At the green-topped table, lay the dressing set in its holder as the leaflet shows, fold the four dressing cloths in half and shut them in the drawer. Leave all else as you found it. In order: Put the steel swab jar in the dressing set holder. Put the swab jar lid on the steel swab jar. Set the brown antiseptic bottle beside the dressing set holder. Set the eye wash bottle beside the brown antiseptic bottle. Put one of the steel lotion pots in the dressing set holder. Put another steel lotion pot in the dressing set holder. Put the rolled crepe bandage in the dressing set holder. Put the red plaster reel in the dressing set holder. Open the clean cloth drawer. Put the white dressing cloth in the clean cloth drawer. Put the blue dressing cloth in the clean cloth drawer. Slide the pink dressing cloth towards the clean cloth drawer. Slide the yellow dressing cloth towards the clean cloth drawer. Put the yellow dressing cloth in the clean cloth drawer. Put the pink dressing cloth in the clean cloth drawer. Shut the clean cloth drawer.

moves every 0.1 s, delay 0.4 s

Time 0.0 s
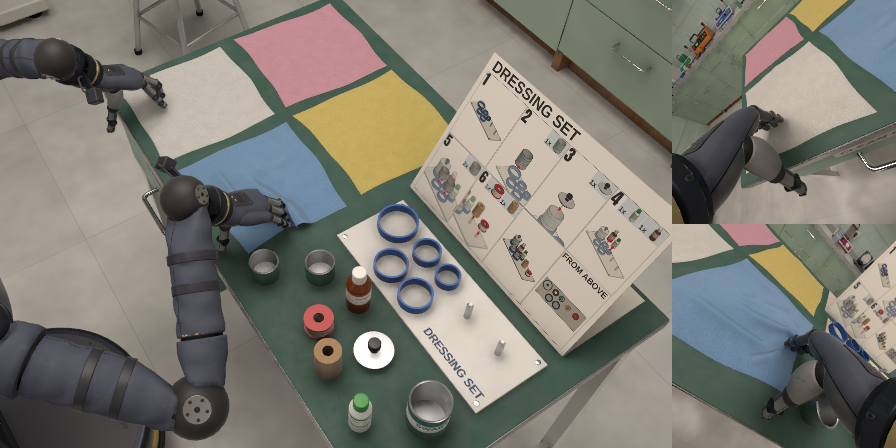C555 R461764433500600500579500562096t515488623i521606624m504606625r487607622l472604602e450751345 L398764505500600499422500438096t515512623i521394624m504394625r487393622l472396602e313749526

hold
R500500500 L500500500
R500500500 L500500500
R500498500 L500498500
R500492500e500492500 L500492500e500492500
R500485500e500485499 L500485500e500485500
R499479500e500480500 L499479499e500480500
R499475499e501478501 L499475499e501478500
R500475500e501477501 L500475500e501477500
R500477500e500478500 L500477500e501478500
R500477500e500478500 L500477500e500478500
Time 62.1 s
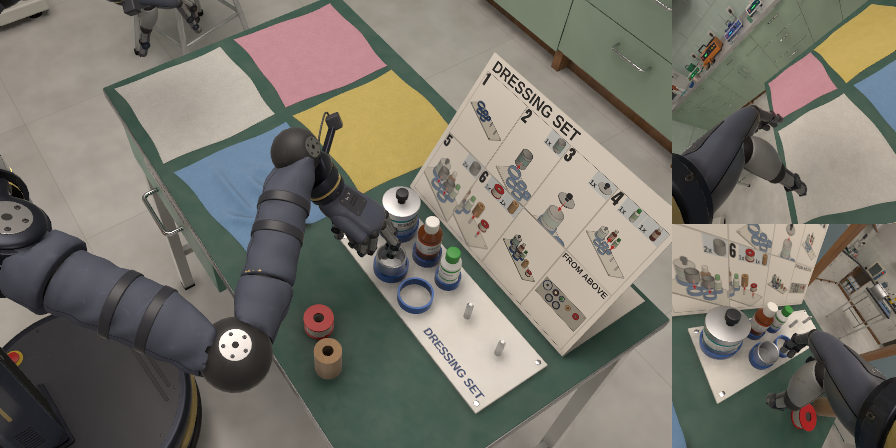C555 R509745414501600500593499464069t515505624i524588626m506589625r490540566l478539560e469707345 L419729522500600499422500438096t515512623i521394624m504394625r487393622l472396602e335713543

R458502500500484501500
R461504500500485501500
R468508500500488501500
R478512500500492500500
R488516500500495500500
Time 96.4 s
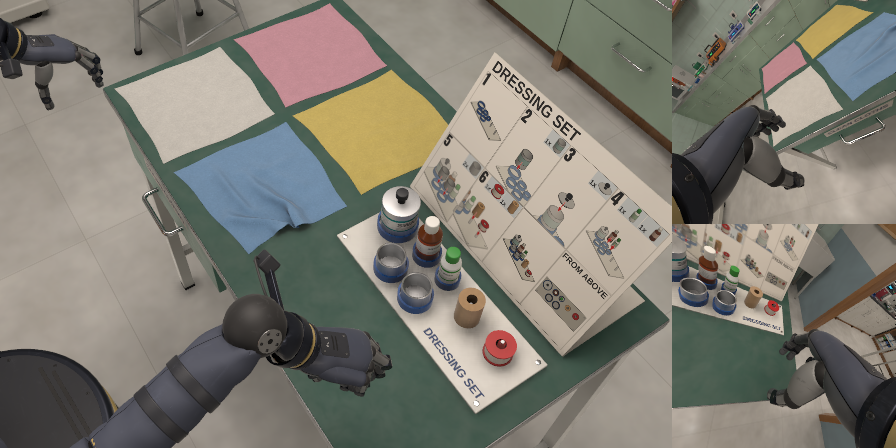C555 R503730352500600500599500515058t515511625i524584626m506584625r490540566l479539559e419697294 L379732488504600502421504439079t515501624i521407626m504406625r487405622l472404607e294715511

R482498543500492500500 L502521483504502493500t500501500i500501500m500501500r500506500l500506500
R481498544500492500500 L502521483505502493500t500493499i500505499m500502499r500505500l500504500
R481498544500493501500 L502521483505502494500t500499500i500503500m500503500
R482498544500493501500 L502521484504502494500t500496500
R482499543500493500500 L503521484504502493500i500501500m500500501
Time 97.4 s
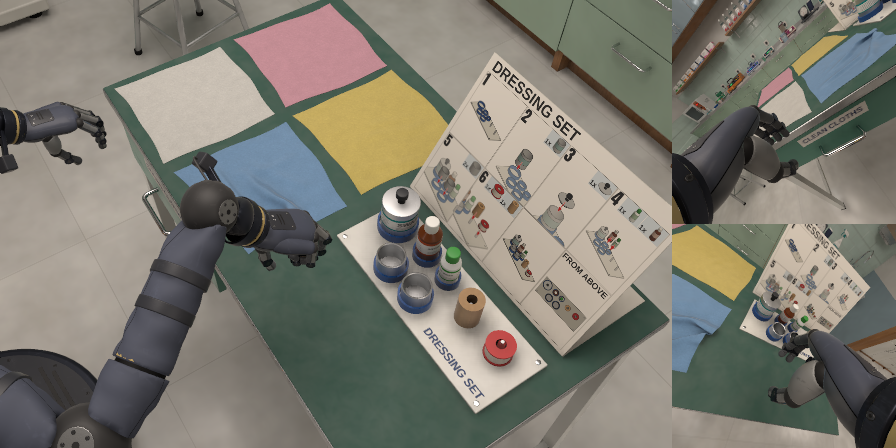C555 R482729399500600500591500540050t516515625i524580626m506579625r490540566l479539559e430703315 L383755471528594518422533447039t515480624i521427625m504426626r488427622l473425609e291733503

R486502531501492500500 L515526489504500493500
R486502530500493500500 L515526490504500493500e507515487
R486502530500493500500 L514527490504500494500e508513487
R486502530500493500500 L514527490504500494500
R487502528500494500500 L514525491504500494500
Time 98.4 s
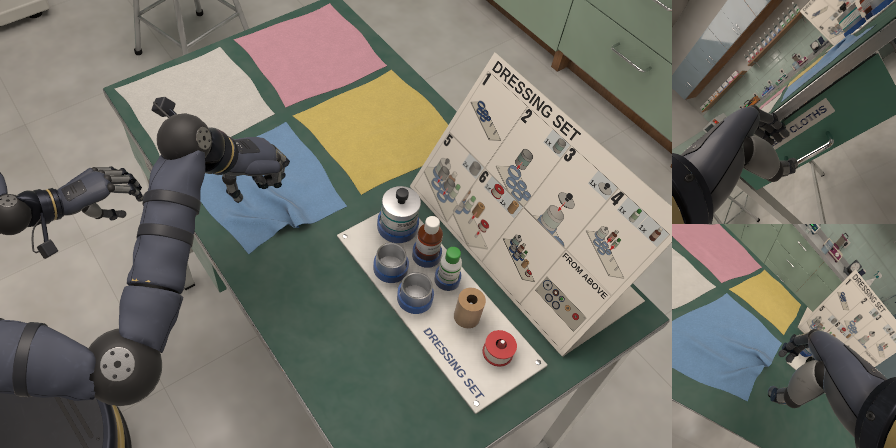C555 R466730433500600499578501563050t516515625i524580626m506579625r490540566l479539559e435705341 L398782460548581533432558455036t515479624i521428625m504428626r488427622l473425609e298750488

hold
hold
L501502502t500496500i500503500m500504499r500504500l500503500
L503505503t501496499i500501500m500502499l500504500
L505508504t501488498i500505500m500504499
L507511504t500498500i500500501m500501500e505500499
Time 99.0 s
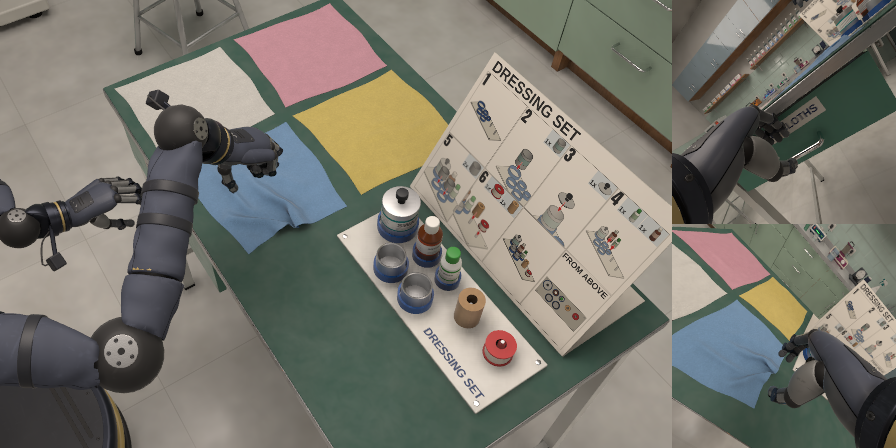C555 R464731438500600500575500566050t516515625i524580626m506579625r490540566l479539559e435706345 L400786458551579534434561456036t515479624i521428625m504428626r488427622l473425609e299753485

L507513504t500493499i500504500m500502500e505500499
L507512504t499504501i500501500m500500501
L507511505i500501500
L506510504t500505501
L505509504
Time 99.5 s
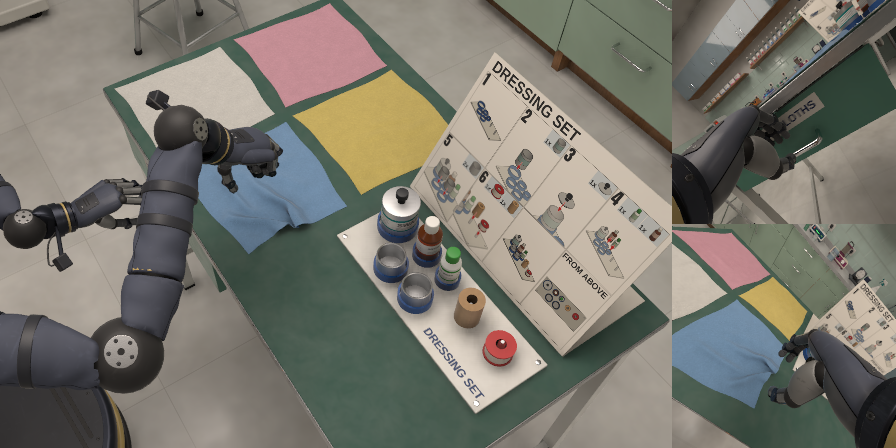C555 R464731437500600500575500566050t516515625i524580626m506579625r490540566l479539559e435706345 L402789460551579534434561456024t516470623i521431625m504432625r488431622l473429609e300753485

L505508503
L505506503
L503504502
hold
L500501500
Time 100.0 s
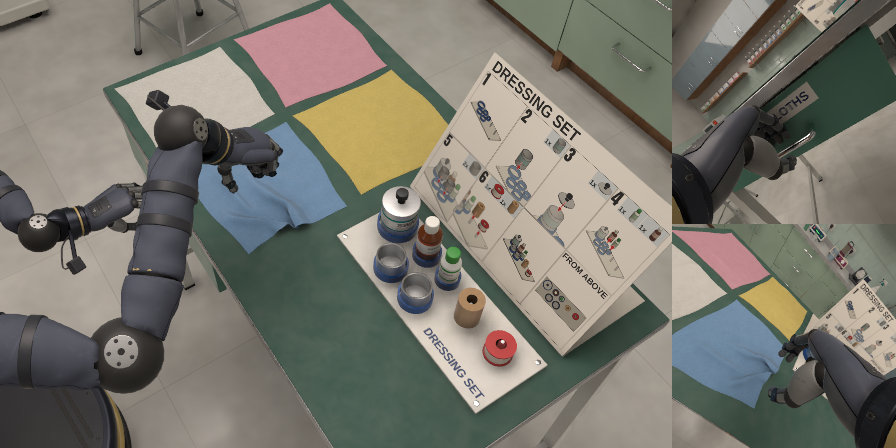C555 R464731437500600500575500566050t516515625i524580626m506579625r490540566l479539559e435706345 L406795462551579534434561456028t515474624i521432626m504432626r488431622l473429609e302754483

hold
hold
Lt500496500i500505500m500505500r500504500l500504500
Lt500495500i500506500m500506500r500505500l500505500
L500499500501500499500t500495500i500506500m500506500r500505500l500505500
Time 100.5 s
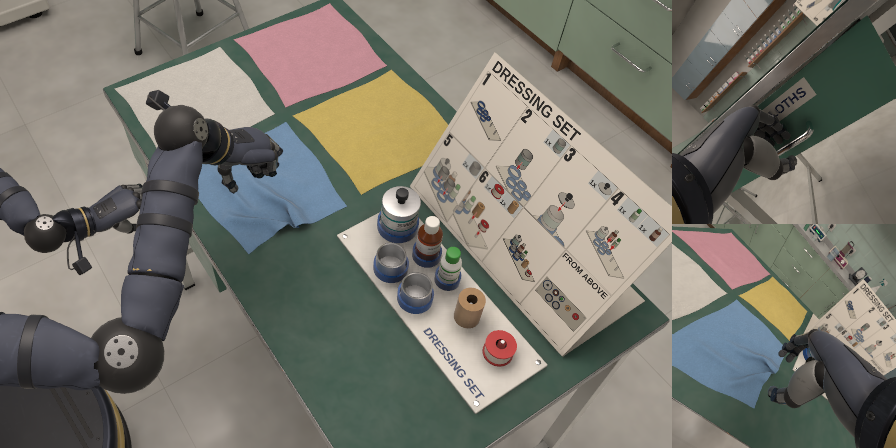C555 R464731437500600500575500566050t516515625i524580626m506579625r490540566l479539559e435706345 L407797463551579534434561456028t515475624i521432626m504432626r488431622l473429609e303754482

Lt500496500i500507499m500506499r500505500l500505500
L500500500500500500500t500496500i500506500m500506500r500505500l500506500
Lt500496500i500506500m500506500r500505500l500506500
Lt500496500i500505500m500505500r500505500l500506500
Lt500496500i500506500m500506500r500505500l500506500
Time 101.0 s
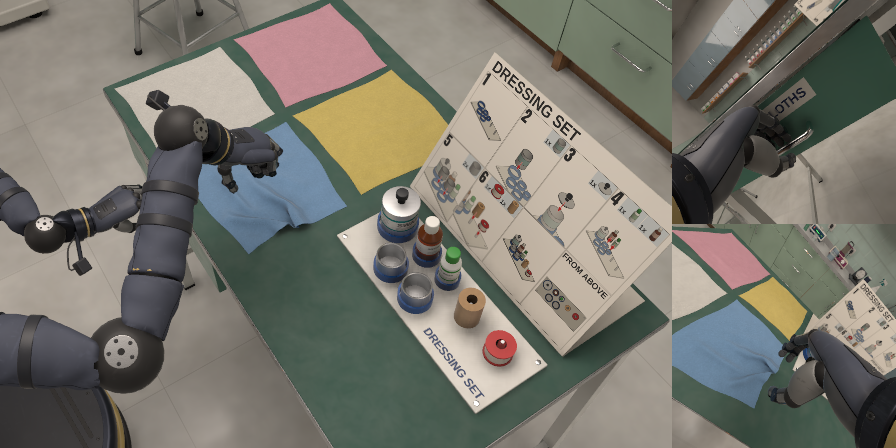C555 R464731437500600500575500566050t516515625i524580626m506579625r490540566l479539559e435706345 L408797463551579534435562456017t515470624i521438626m504438626r488436622l472434610e303754482

Lt500495500m500506500r500505500l500506500
Lt500499500i500502499m500502499r500506500l500506500
Lt501488496i499507497m500503498r500502499l500506500
Lt502477490i499513494m500506496r501504498
Lt503469485i499517492m501508495r501506497
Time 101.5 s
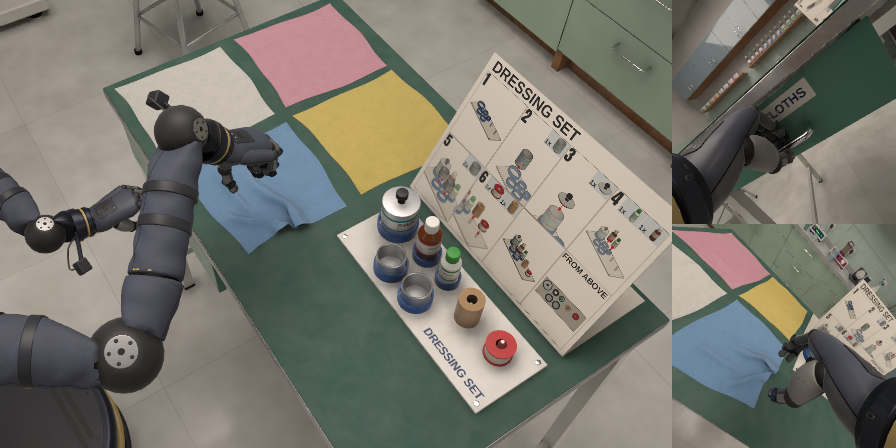C555 R464731437500600500575500566050t516515625i524580626m506579625r490540566l479539559e435706345 L408797463551579534434562456005t515465625i521445626m504445626r488443622l472443610e303754482

Lt503472486m501508495r501505498l501502499
Lt503471487i497516493m501508496l501504499
R499499500 Li492515493
Lt502471486
Li491515493
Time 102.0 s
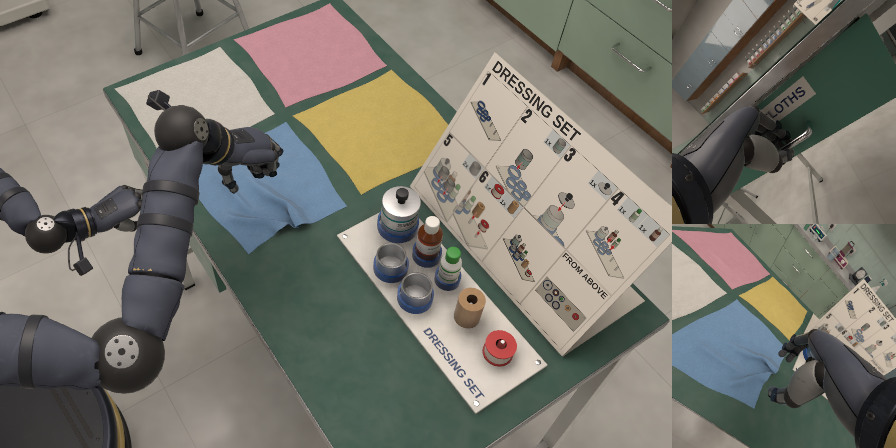C555 R464731438500600500575500566050t516515625i524580626m506579625r490540566l479539559e435706345 L408798463551579534434561456000t516462624i526448625m504447625r488445622l472448610e303754482

L498498497
L496498496i492516492m500505497l501503498
L494498495
L492498494
L490498493t504472487i499515493r500504498l503504498
L489497493e495500502
L487497492e495500502
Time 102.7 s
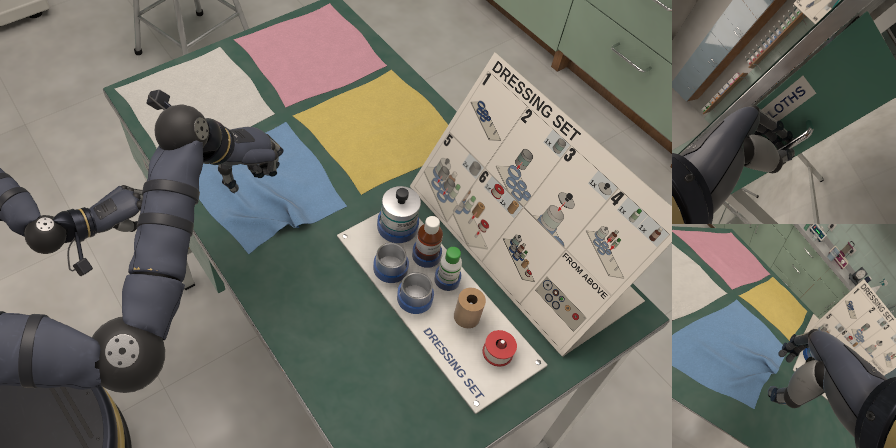C555 R464731438500600500575500566050t516515625i524580626m506579625r490540566l479539559e435706345 L407798463551579535434561457000t516462624i523449625m505448625r488446622l472449610e303754482

L486497491
L483497489499500500500
L482497488
L482497488498499500500
L482497488
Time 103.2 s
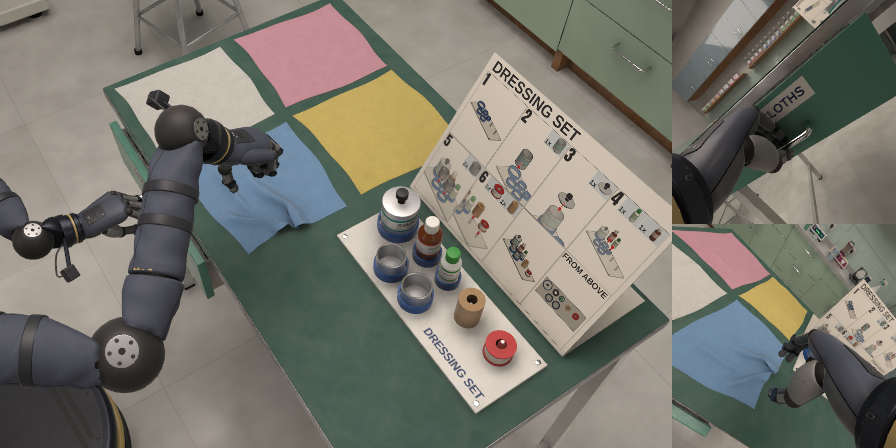C555 R464731438500600500575500566050t516515625i524580626m506579625r490540566l479539559e435706345 L402798459551579534434561457000t515462624i519449625m504449624r487446621l472449609e300755482

L481497488499500500500e492502499
L481497487499500501500e492501499
L481497488e491502498
L481497488e491503497
L481497487499499500500t503472487m500505498r501504498l503502499
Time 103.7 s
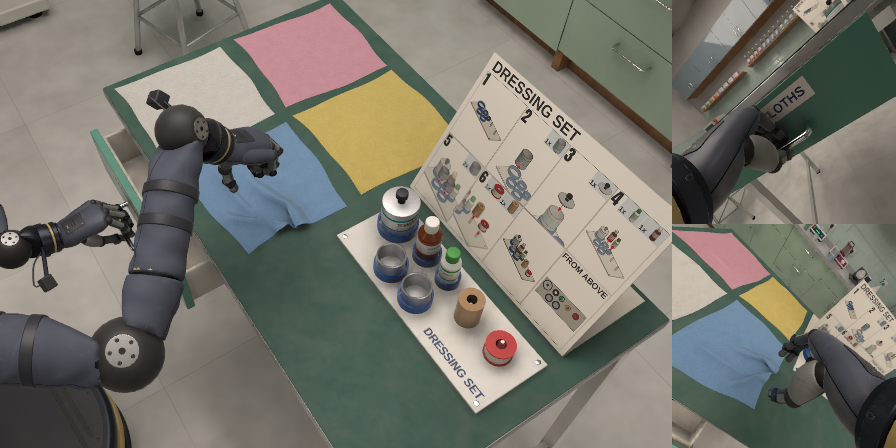C555 R464731438500600500575500566050t516515625i524580626m506579625r490540566l479539559e435706345 L393798453550580533433560456000t515462624i519449625m504449624r487446621l472449609e295757481

L481497487498499500500
L482497488
L482497488499500501500
L481497487499500501500e493502497
L481497487e493502497
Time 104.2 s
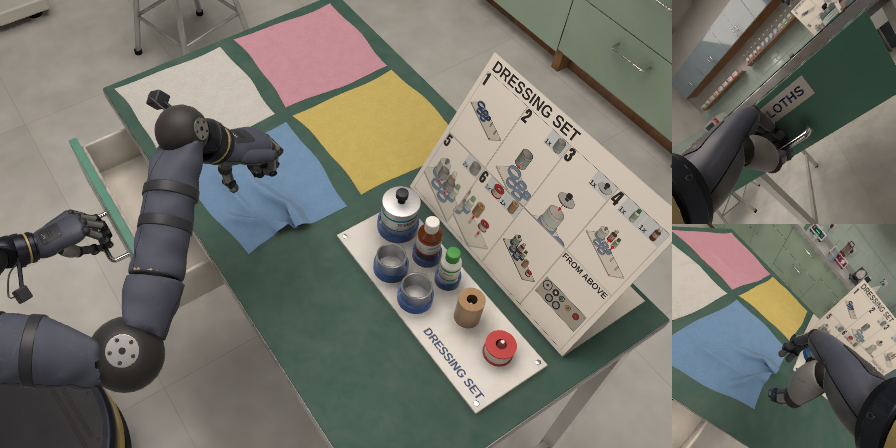C555 R464731438500600500575500566050t516515625i524580626m506579625r490540566l479539559e435706345 L383798447548581533432559456000t515462624i519449625m504449625r488446621l472449609e290758480

L482497487499499500500m500504498l501502499e492503496
L482497488499499501500e492504495
L483497489
L486497490499500500500
L490497492
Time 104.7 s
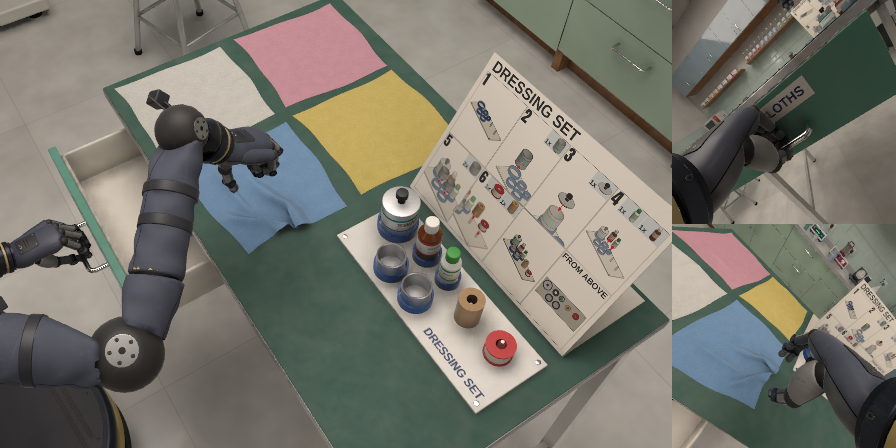C555 R464731438500600500575500566050t516515625i524580626m506579625r490540566l479539559e435706345 L373798441548582532431557455000t515462624i519449625m504449625r488446621l472449609e285760479

L493497495
hold
hold
hold
L497497497t504471487i501514494l500502499
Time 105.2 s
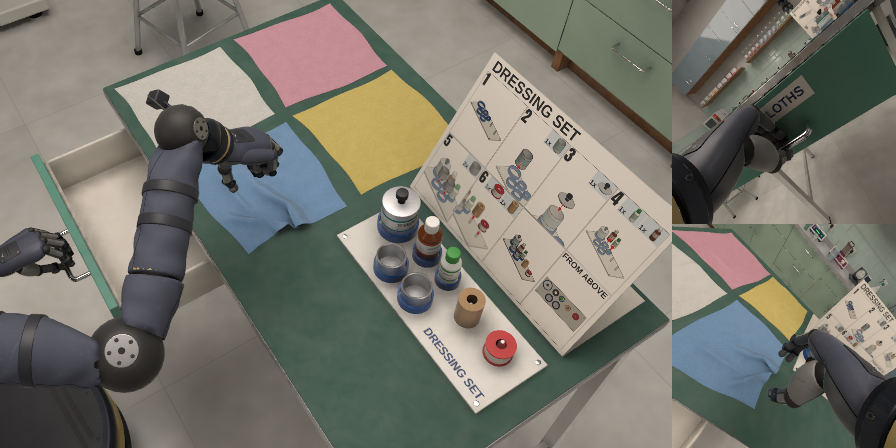C555 R464731438500600500575500566050t516515625i524580626m506579625r490540566l479539559e435706345 L366798436547583531431556455000t515462624i519449625m504449625r488446621l472448609e281761476

L495497496
L492497494
L490497492499500501500
L489497491
L489497491
L489497491e498501497
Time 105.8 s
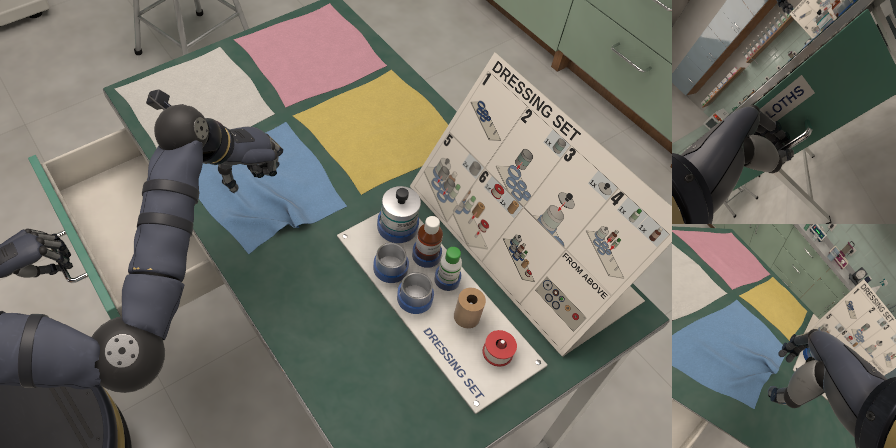C555 R464731438500600500575500566050t516515625i524580626m506579625r490540566l479539559e435706345 L365798435547583531431556455000t515462624i523449625m504449625r488446621l472448609e280761476

L490497492499500500500
L490497492
L490497491t505471486
L491497492
L493497494499500500500
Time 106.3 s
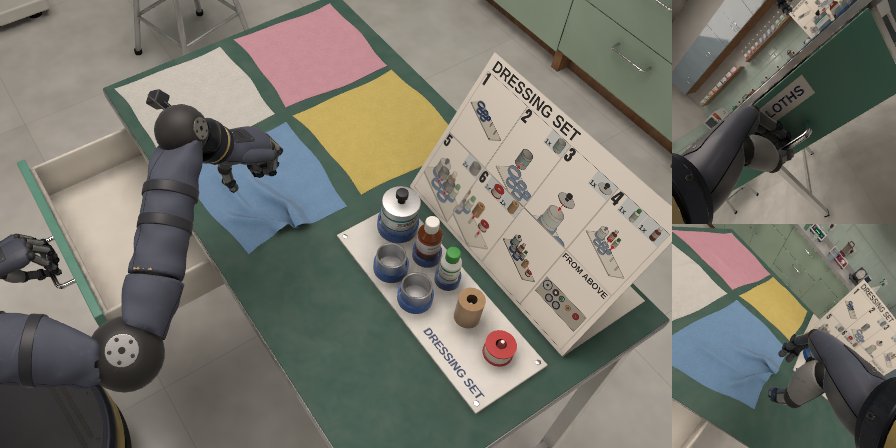C555 R464731438500600500575500566050t516515625i524580626m506579625r490540566l479539559e435706345 L360798432546583531430555454000t515462624i524449625m504449625r488446621l472448609e278762474

hold
hold
hold
L497497496
L495497495
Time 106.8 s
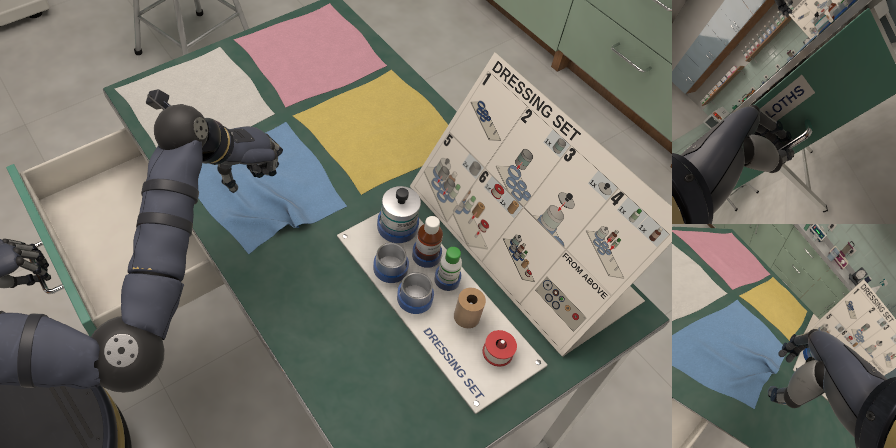C555 R464731438500600500575500566050t516515625i524580626m506579625r490540566l479539559e435706345 L356798429546584530430555454000t516462624i524449625m504449625r488446621l472448609e276763473

L493497493i496515493l501502500
L491497492499499501500
L489497491
L489497490e498502497
L489497490499501500500
L490497491
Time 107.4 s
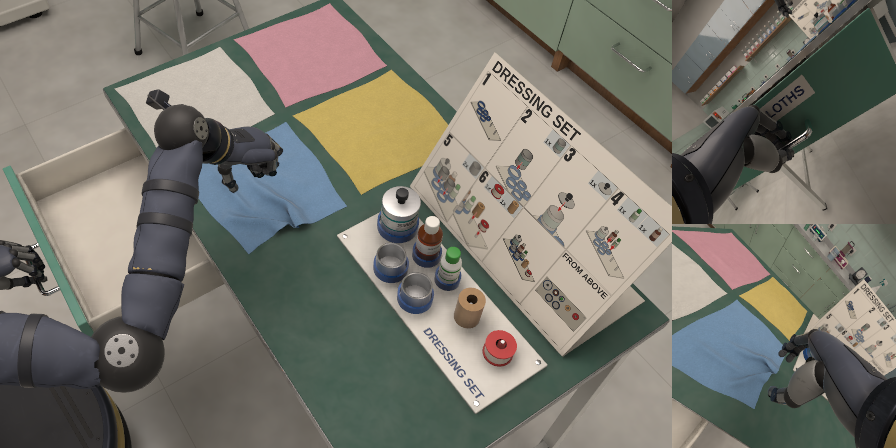C555 R464731438500600500575500566050t516515625i524580626m506579625r490540566l479539559e435706345 L354798428546584530430555454000t516462624i524449625m504449625r488446621l472448609e275763472

L492497492499500500500i495516492l501503499
L492497492
L492497492t503472486i496516492m501507495r500504499l501503499
hold
hold
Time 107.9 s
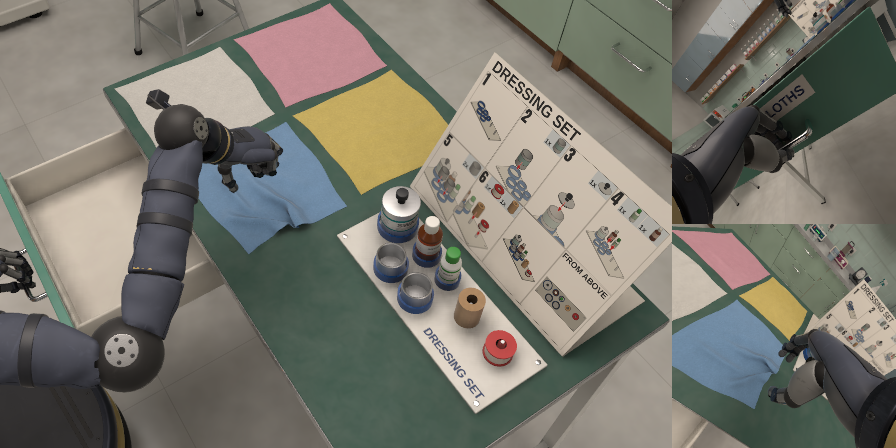C555 R464731438500600499575500566050t516515625i524580626m506579625r490540566l479539559e435706345 L349798425545584530430554454000t516462624i525449625m504449625r488446621l473448609e273764471

hold
L494497495t503479491i500514495m500506497r501504498l501503499
L496497496t501493498i500505499m500502499r500501499l500501500
L498497497t500501500i500499500m500499500r500499500l500499500
L500497499t500502500i500498500m500498500r500498500l500498500
L500498499t500502499i500495500m500497499r500497500l500497500
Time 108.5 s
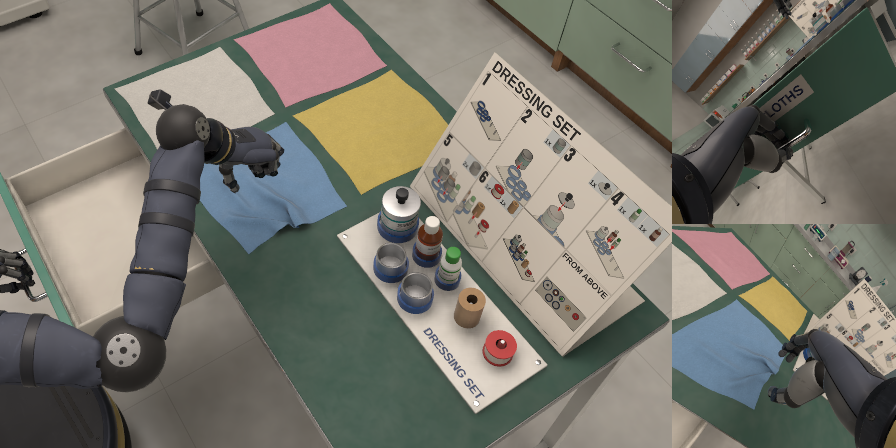C555 R464731438500600499575501566050t516515625i524580626m506579625r490540566l479539559e435706345 L349798425544584530429554454000t515460623i519447625m504447625r487444622l472447610e273764470

Lt501502499m500496499r500495500l500495500
Lt501511500i500488500m500485501r500492499l500484500
Lt501513500i501489499m500487500r501492499l500488500
Lt500510500i501492499m500491500r500493500l501493499
Lt500502500l501496499
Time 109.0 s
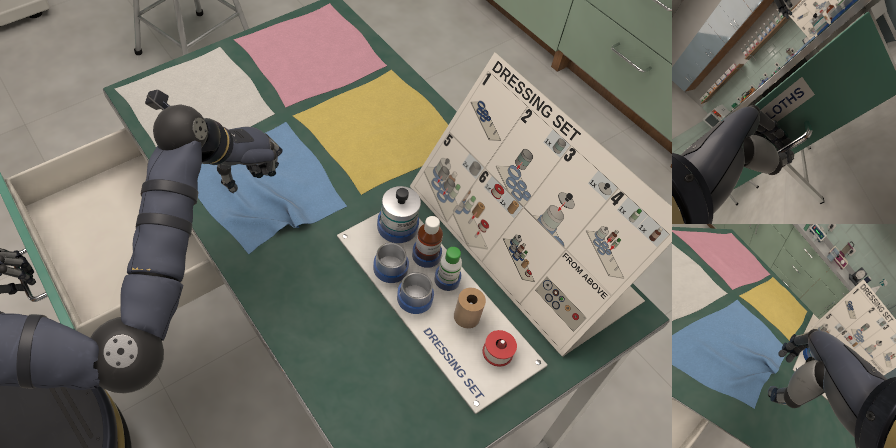C555 R464731438500600500575500566050t516515625i524580626m506579625r490540566l479539559e435706345 L349797424545585529430553453007t514465624i519443626m504444625r487441622l472445610e273764470

Li501499500r500498500
hold
Lm501498500
hold
Lm501498501
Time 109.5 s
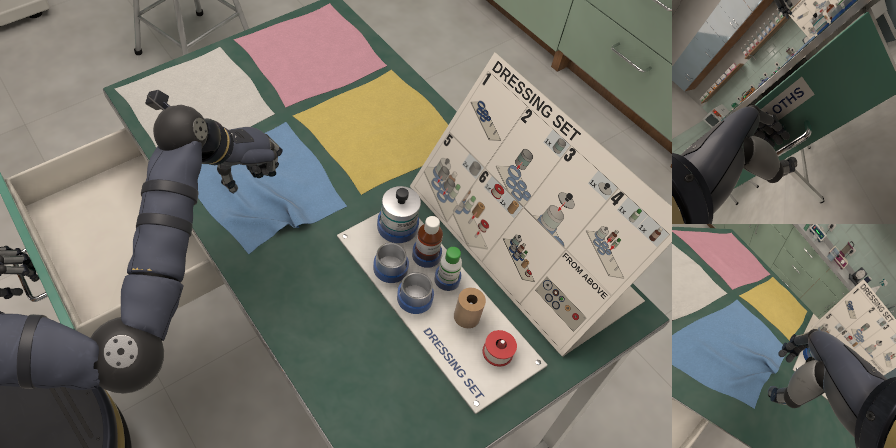C555 R464731437500600500575500566050t516515625i524580626m506579625r490540566l479539559e435706345 L349797424544585529430553453029t515476624i520432625m504433625r487432622l472431609e273764470

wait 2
L500498500m500498501
L498495499
L496492498m499497500
L494490496m499499500
L493489496m500501499
L494489496
L496491497e491501495
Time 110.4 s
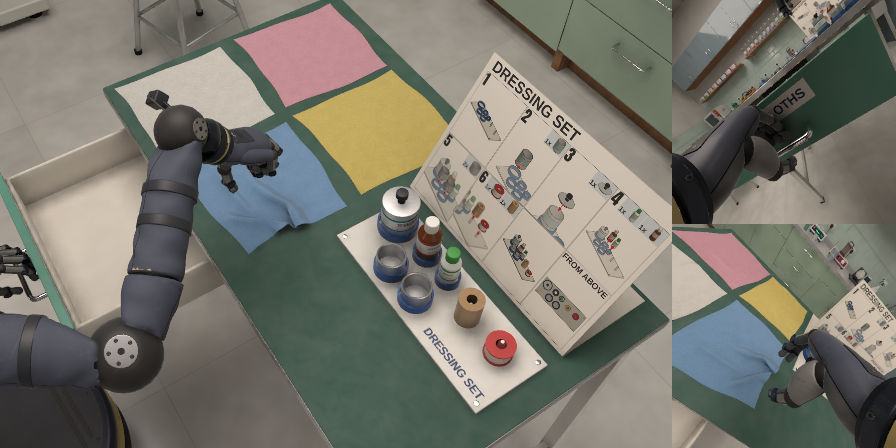C555 R464731438500600500575500566050t516515625i524580626m506579625r490540566l479539559e435706345 L349796424544585529430553453029t515475624i521432625m505431626r488431621l472429609e273764470

L497493498e489501494
Le493501497
L499499500500500500500
hold
hold
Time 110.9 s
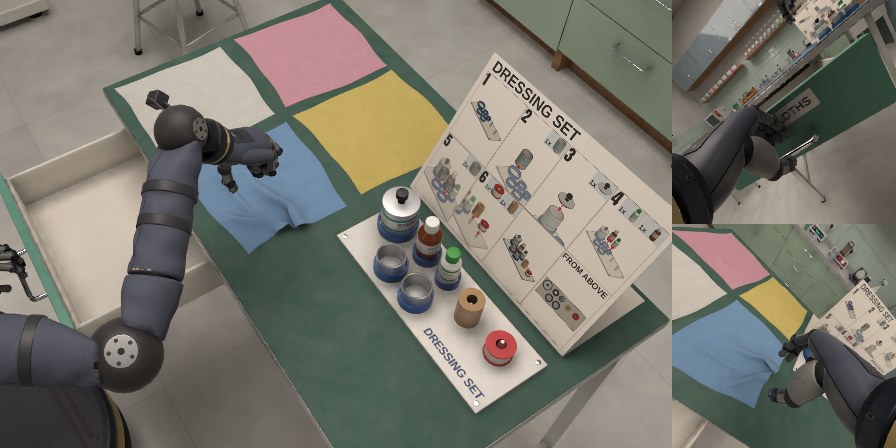C555 R464731438500600500575500566050t516515625i524580626m506579625r490540566l479539559e435706345 L346791422544585529430553453029t515475624i521432625m504431625r488431621l472429609e270764469

R500497500 L500498500
R500491500e500491500 L500491500e500491500
R500483500e500482499 L500482500e500482500
R500477500e500477500 L500477500e500478500
R499475500e500477500 L500475499e500479499
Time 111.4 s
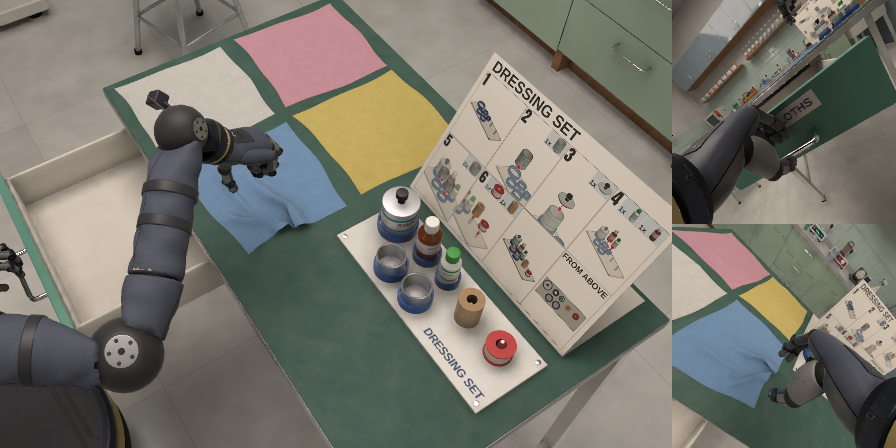C555 R464730438500600500575500566050t516515625i524580626m506579625r490540566l479539559e435706345 L345790422544585529429553453029t515475624i521432625m504431625r488431621l472429609e268764468

R500476500e500478500 L500476500e500479499
R500481500e500480499 L500481500e500479500
R500489500e499486499 L500489500e500483501
L500497500
hold
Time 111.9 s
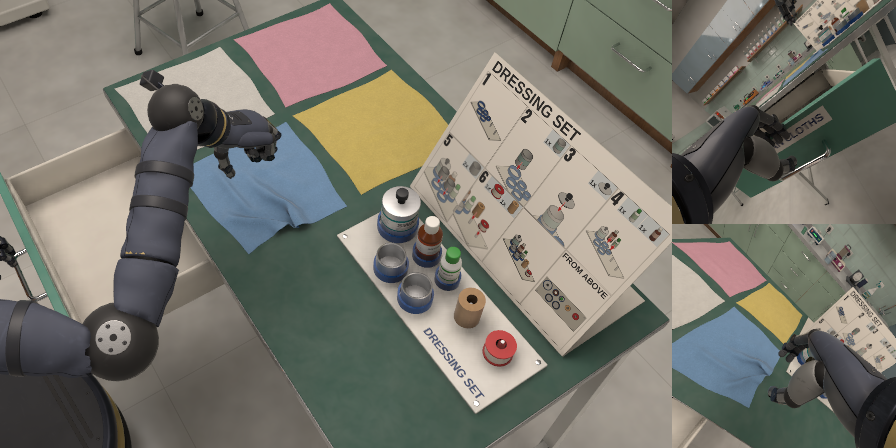C555 R464719438500600500575500566050t516515625i524580626m506579625r490540566l479539559e435697345 L345779422544585529429553453029t515475624i521432625m504431625r488431621l472429609e268756468

hold
hold
hold
R499501501t500502500i500498500m500499500 L499497503501501499500t500508500i500491500m500491500r500491500l500491500
R498503503t500507499i499496499m500497499r500500499l500500499 L499493507502502497500
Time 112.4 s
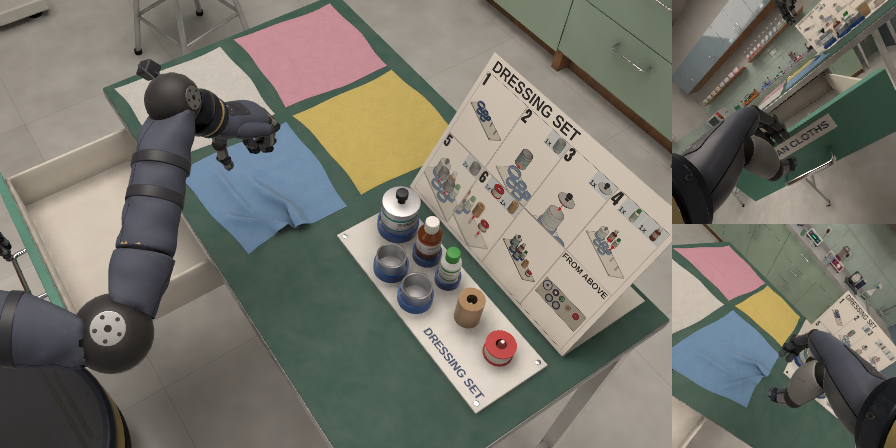C555 R464716438500600500575500566050t516515625i524580626m506579625r490540566l479539559e435691345 L345775422544585529429553453029t515475624i521432625m504431625r488431621l472429609e268749468

R496506506501501499500t500502500i500498500m500499500r500500501l500500501 L498489513503504494500
R494508509t500507499i500496500m500496500r500500499l500500499 L498486520504505492500
R492509511t499497500i500500501m500500501r500500501l500500501 L502485526504505493500l500499500
R492509513501500499500 L507487531503504495500
R493510515i500502500 L514491535501503498500e500474532
R493509517m500501500 L520494538499503501500e503472532
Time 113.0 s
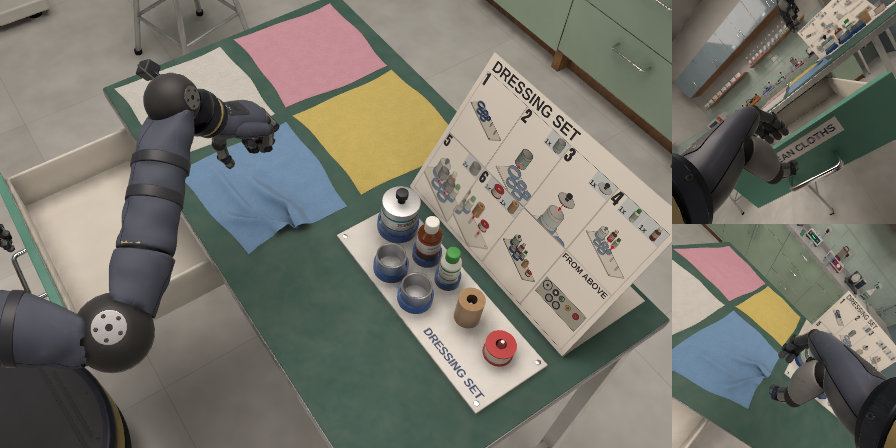C555 R463717439500600500576500565043t516519624i523577625m506577625r490540565l479539559e435691345 L345772425549582530430558457044t515482624i521423625m504423625r488423621l472421609e267747472

R493508518 L523496540498502503500e503472530
R493508519 L524496541498502504500e502472526
R492508519 L524495541498501506500e503471524
R492508519 L524493541497501507500e504470522
R491508519 L524490541496501509500e504470521
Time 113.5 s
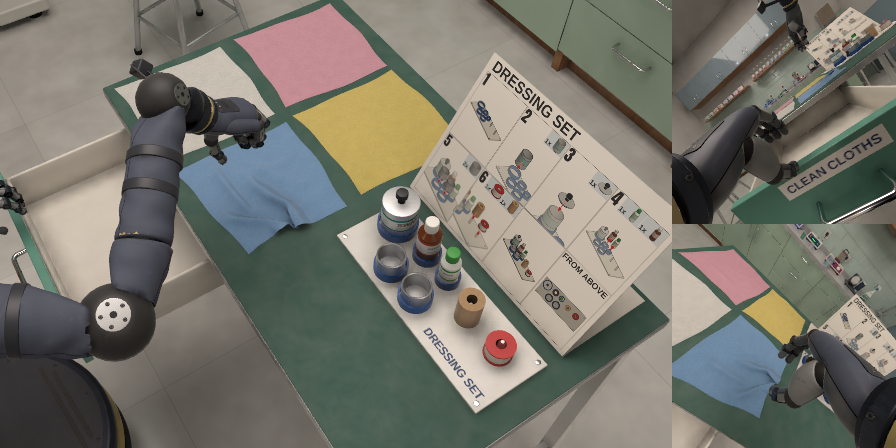C555 R459722446502600501576498565046t515516624i524577626m506577626r490540566l478539560e434694351 L351766442556577529431563464046t515483624i521423625m504422625r488422621l473420609e264734488

R491508519 L524488541495500510500e505470520
R491509520 L523486540495500511500e507470517
R491509520 L523487541495500512500e509470515
R491510520 L524488541495500511500e511473513
R491510520 L524488541495500511500e513475511
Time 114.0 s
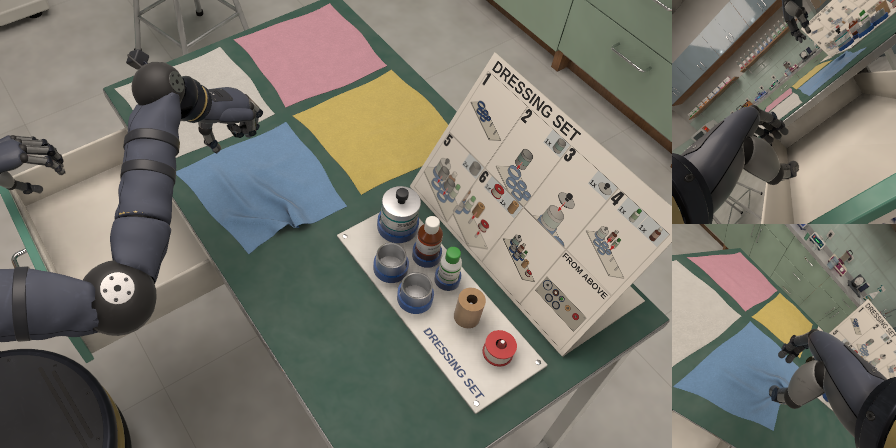C555 R455727457501600501576498565046t515516624i524578626m506577626r490540566l478539560e432696361 L363763465547585523423552463046t515483624i521423625m504422625r488422621l473420609e266718502

R490511521 L524489540495500510500e515479509
R490513522 L526491539496500508500e518481508
R490515523 L526493539497499507500e520486506
R491515523 L527494539497499507500
R490516523 L527495539497500507500
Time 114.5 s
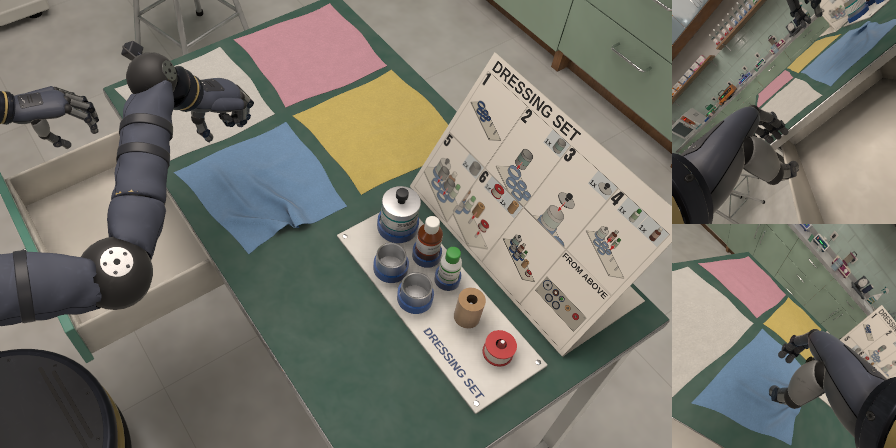C555 R450732468501600501576498565046t515516624i524578626m506577626r490540566l478539560e429697371 L375757487528595514415532459046t515483624i521423625m504422625r488422621l473420609e271703510

R490516524e488499523 L527495539497500506500
R490516524e488495523 L527495539497500506500
R490515523e487497523 L527495539497499506500
R491515522 L527497538498499506500
R492516521 L525499535498500505500
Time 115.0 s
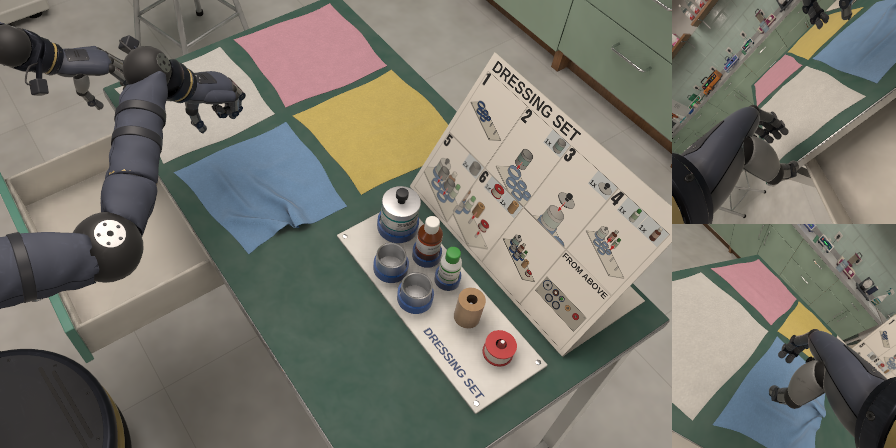C555 R444740480501600501576498565046t515516624i524578626m506577626r490540566l478539560e423700382 L389753509514599507411516457046t515483624i521423625m504422625r488422621l473420609e283695513

R494517517 L522503528498500503500
R496517513 L519509521499500502500
R499517510e489499513 L516514514
R500518508e491495512 L513516510
R501516505e493497509 L509516507
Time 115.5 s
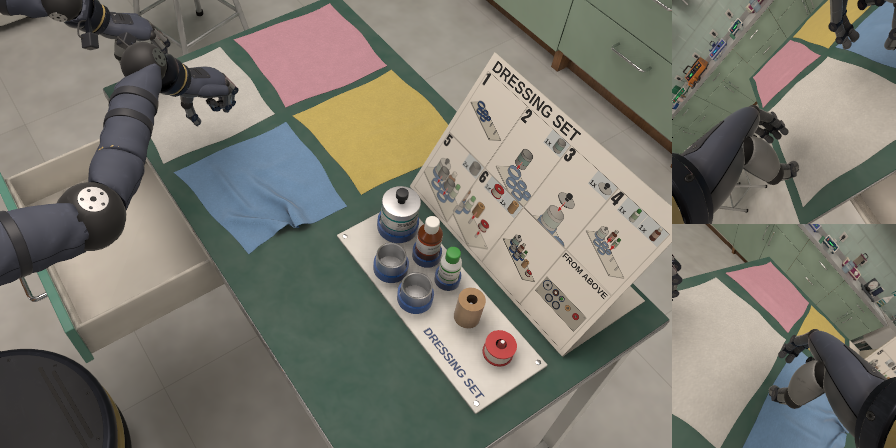C555 R439749493501600501576498565046t515516624i524578626m506577626r490540566l478539560e415699395 L403752530503600501410504456046t515483624i521423625m504422625r488422621l473420609e300691512

R501513503e494501506 L506515504
R500511502 L503512502
R500510500 L501510500
R499507500 L500506500
R500504500 L500504500
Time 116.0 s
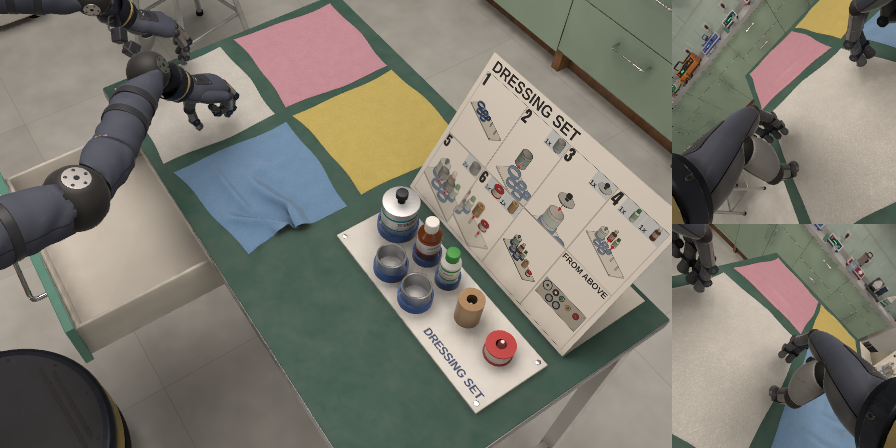C555 R438758498502600501576498565046t515516624i524578626m506577626r490540566l478539560e408699401 L411759538501600500410501456046t515483624i521423625m504422625r488422621l473420609e312695508

hold
hold
hold
R500501500 L500501500
R500502500 L500502500
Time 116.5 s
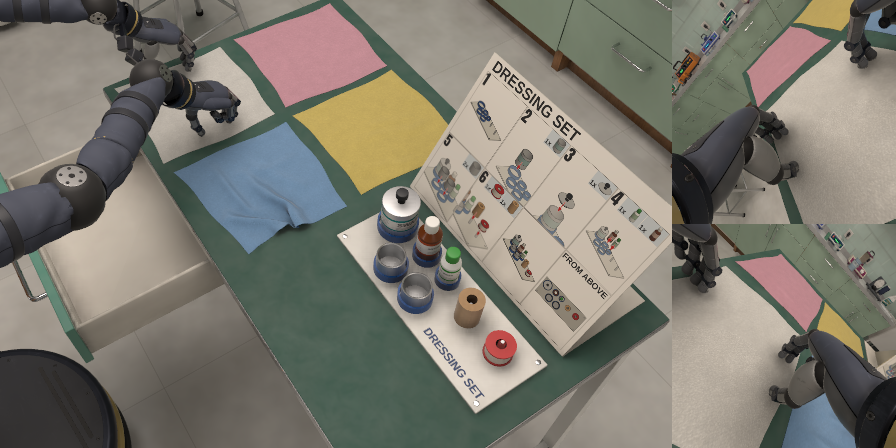C555 R438763498502600501576498565046t515516624i524578626m506577626r490540566l478539560e406700403 L412763538502600500410502456046t515483624i521423625m504422625r488422621l473420609e314697506

R499503500 L500503500
R500503499 L500502500
hold
hold
hold
R500500500 L500501500
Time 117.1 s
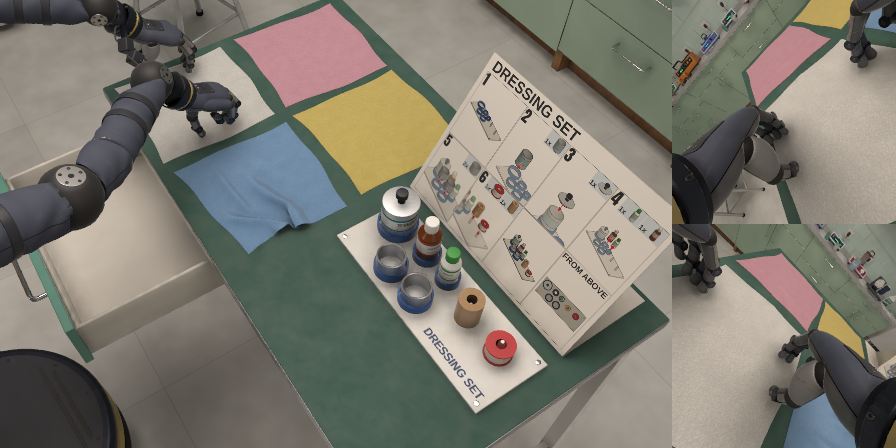C555 R438764499502600502576498565046t515516624i524578626m506577626r490540566l478539560e406701403 L412764538502600501410502456046t515483624i521423625m504422625r488422621l473420609e315698506

R500501500
R499502500 L500501499
hold
Lt500501501
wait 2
Rt501505501i500495500m500495500 L500502500t501495500i500505500m500505500r500505500l500505500
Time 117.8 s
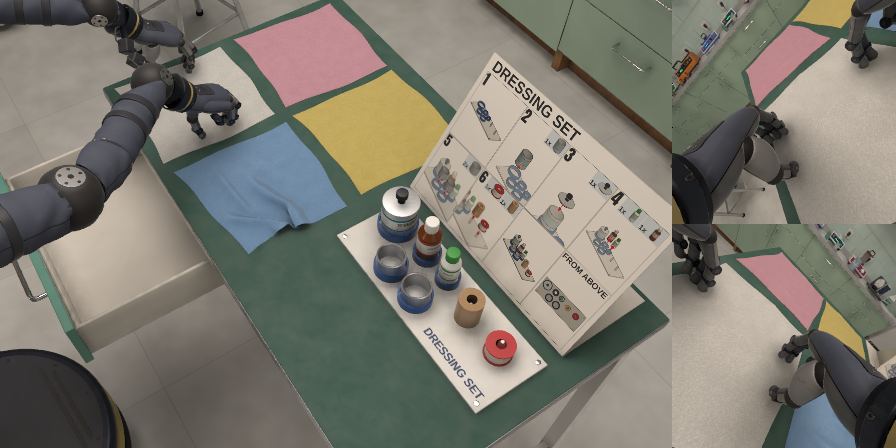C555 R438765498502600502576498565046t515516624i524578626m506577626r490540566l478539560e406701403 L412765538502600501410502456046t515483624i521423625m504422625r488422621l473420609e315698506

hold
Rt501505500i500495500m500495500 Li500505500r500505500l500505500
Rt501506500i500494500m500494500 Lt501495500i500505500m500505500r500505500l500505500
Rt501506500i500494500m500495500 Li500505500r500505500l500505500
Rt501506500i500494500m500494500 Lt501494500i500505500m500504500r500505500l500505500
R502502501t501508500i500494500m500494500 L501502501t501494499i500505500m500504500r500505500l500505500
Rt501509499i500494500m500494500 Lt501493499i500505500m500504500r500505500l500505500
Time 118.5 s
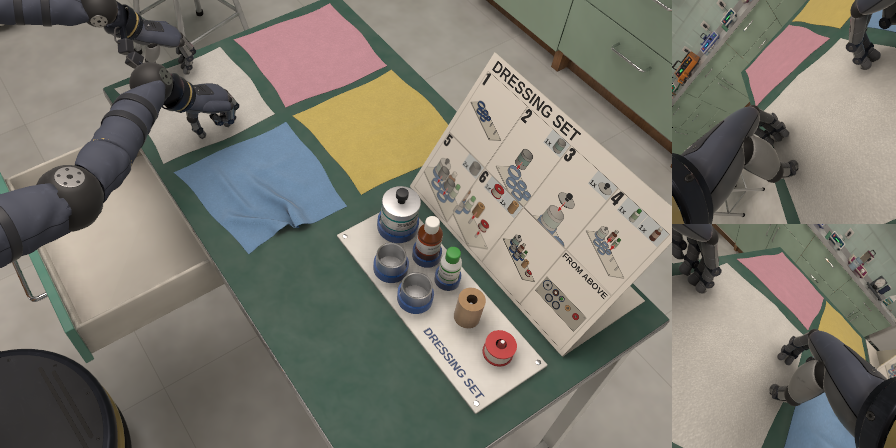C555 R438764498502600501576498565039t514519625i524573626m506573626r490540566l478539560e406701403 L412765538502600501410502456039t514481625i521427625m504427625r488427621l473425609e315698506

Rt501504499i500494500m500494500 Lt500498499i500505500m500504500r500505500l500505500
Ri500494500m500494500 Li500505500m500504500r500505500l500505500
Ri500494500m500494500 Li500505500m500504500r500505500l500505500
Ri500494500m500494500 Li500505500m500504500r500505500l500505500
Ri500494500m500494500 Li500506499m500505500r500505500l500505500
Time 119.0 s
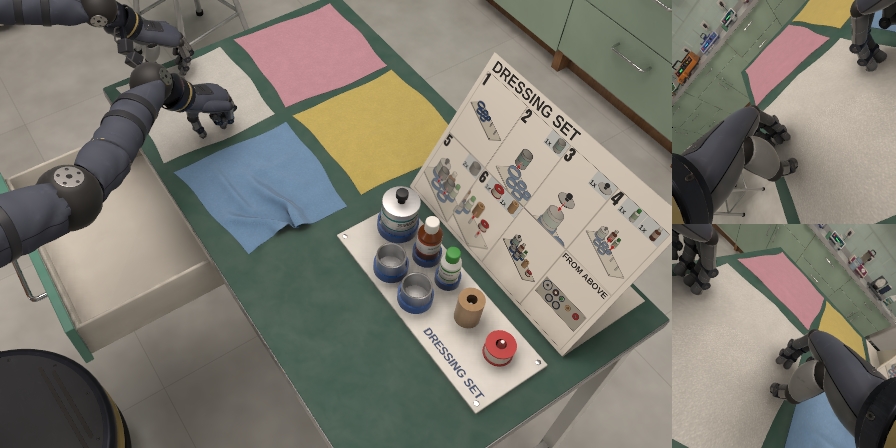C555 R438764498501600501576498565027t514521625i524564626m506564626r490540566l478539560e405701403 L412765538502600501410502456029t515478625i521435625m504433625r488435621l473433609e315698506

Ri500493500m500494500 Li500507499m500505500r500505500l500505500
Ri500493499m500493499 Li500507499m500505500r500505500l500505500
Ri500493498m500498499 Li500505500m500505500r500505500l500505500
Rt501514497i498494497m499493496r500500499l501500499 Li500504500m500505500r500505500l500505500
Rt500505500i500498499m500495499r499500500l501500500 Li500505500m500505500r500505500l500506500
